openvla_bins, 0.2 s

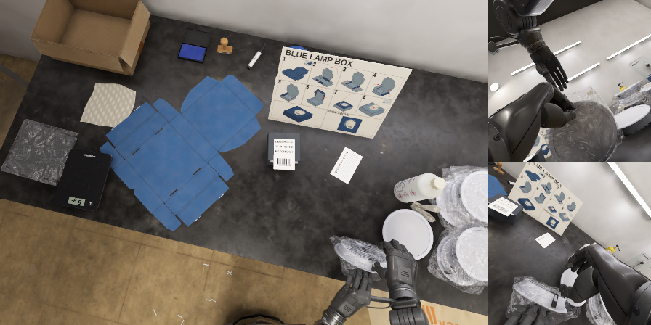R 389 268 841, 5 8 100, 32 -95 6, 35, tips 15 22 124, 21 72 125, 4 72 125, -12 72 122, -27 75 109. L 377 352 915, 54 -62 57, -25 53 81, 0, tips 15 -45 124, 21 -55 127, 4 -48 126, -12 -47 122, -27 -49 109. Base. Camera 1113, 0 -23 -97

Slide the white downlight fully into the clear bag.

121 119 114 140 127 109 94 128 128 128 128 128 128 128 128 128 128 128 128 128 128 128 126 135 131 130 130 129 0 128 128 128 128 128 128 128 128 128 128 128 128 128 128 128 128 128 128
